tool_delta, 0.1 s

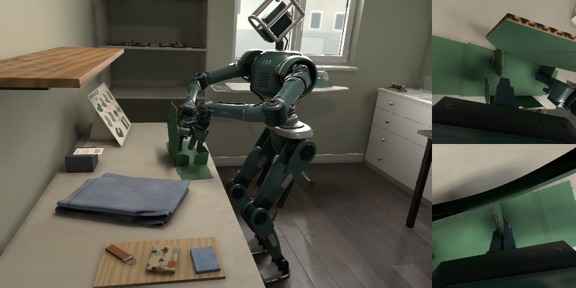R -167 583 1579, -23 97 -4, -14 1 99, 2. L -93 504 1397, -33 90 29, -26 -38 89, 0. Base. Camera 600, 1 33 94, 100 -4 0

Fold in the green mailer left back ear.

R492501515500497499498 L501458477484487497500 B500500500
